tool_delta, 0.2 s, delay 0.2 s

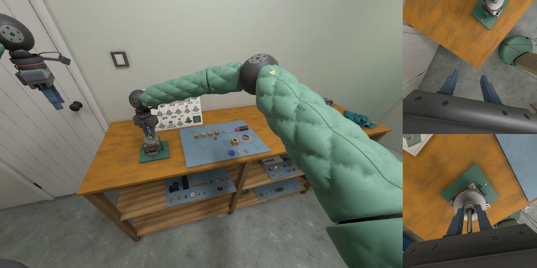R -281 473 577, 0 100 0, 98 0 -19, 29. L -532 228 464, 0 100 0, 58 0 -81, 50. Camera 1461, 0 63 78, 100 -1 0

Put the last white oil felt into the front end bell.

R499500500500500500515 L500500500
